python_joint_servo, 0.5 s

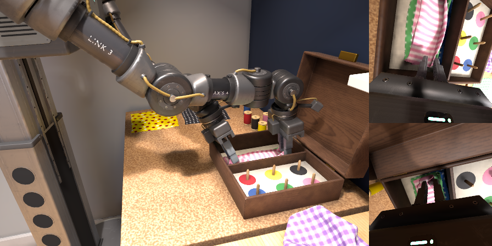R joints 38 -12 -9 49 11 -78 -4, 657 -91 47, 16 7 -98, 14 -99 -5, 16. L joints 23 -7 -55 78 -5 -73 73, 493 -112 48, 41 -21 -89, 13 -95 28, 16. Torso joints 835. Camera 346 -706 461, 2 90 -44, 100 -5 -6
right.servo_j([0.667, -0.216, -0.159, 0.858, 0.187, -1.369, -0.070])
right.gripper.move(0.016)
left.servo_j([0.404, -0.123, -0.967, 1.368, -0.079, -1.280, 1.279])
left.gripper.move(0.016)
torso.move(0.835)

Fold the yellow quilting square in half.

right.servo_j([0.661, -0.211, -0.192, 0.980, 0.209, -1.486, -0.069])
right.gripper.move(0.022)
left.servo_j([0.403, -0.086, -0.988, 1.504, -0.048, -1.330, 1.290])
left.gripper.move(0.022)
